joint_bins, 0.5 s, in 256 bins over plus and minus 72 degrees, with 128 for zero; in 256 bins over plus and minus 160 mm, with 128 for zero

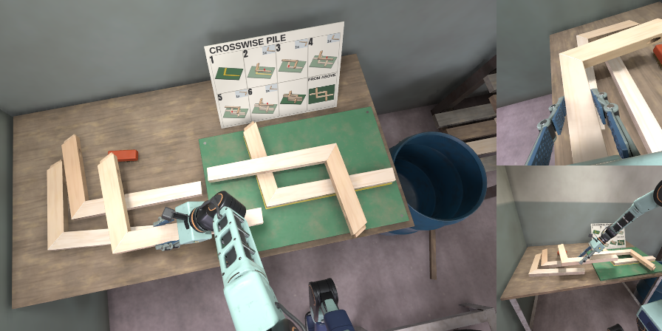R joints -35 30 -23 111 -104 -54 -124, 481 331 132, 5 71 -70, 100 -7 0, 50. Torso joints 231. Base. Camera 343 104 1061, 28 -6 -96, -26 -97 -2

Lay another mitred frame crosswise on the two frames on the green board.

148 126 120 132 117 111 114 74 128 128 128 128
